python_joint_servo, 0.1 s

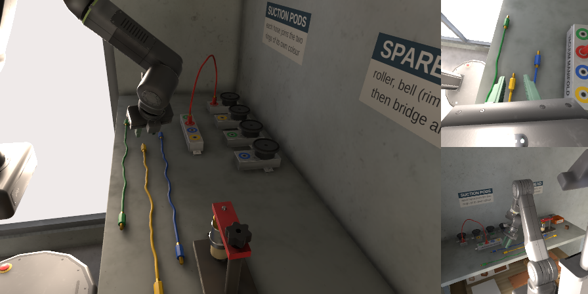R joints 7 43 85 37 72 51, 505 18 67, -14 59 -80, 97 24 0, 35. Torso joints 464. Base. Camera 497 -794 483, 24 83 -50, 97 -25 6
arm.servo_j([0.125, 0.744, 1.481, 0.638, 1.252, 0.892])
arm.gripper.move(0.035)
torso.move(0.464)
base.move(0.000, 0.000, 0.000)

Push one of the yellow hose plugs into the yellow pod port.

arm.servo_j([0.181, 0.739, 1.527, 0.749, 1.229, 0.903])
